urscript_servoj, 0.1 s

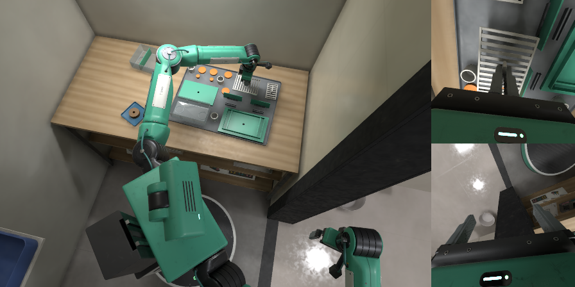R joints 139 67 -115 121 -64 98 -161, 434 -335 1092, 0 0 -100, -53 85 0, 110. L joints 105 54 -117 77 -78 77 -27, 665 456 885, 0 0 -100, -74 -68 0, 5. Torso joints 551. Base. Camera 111 -166 2014, 19 34 -92, 85 -52 -1
servoj([2.4221, 1.1618, -2.0083, 2.1041, -1.1159, 1.7189, -2.8014]) # right
rq_move(0) # right
servoj([1.8387, 0.9369, -2.0491, 1.3461, -1.3549, 1.3491, -0.4789]) # left
rq_move(244) # left
set_torso([0.551])
set_base([0.000, 0.000, 0.0000])

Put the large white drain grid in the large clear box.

servoj([1.8769, 1.0165, -2.0549, 1.3936, -1.3726, 1.3785, -0.4140]) # left
rq_move(255) # left
set_base([0.000, 0.000, -0.0002])
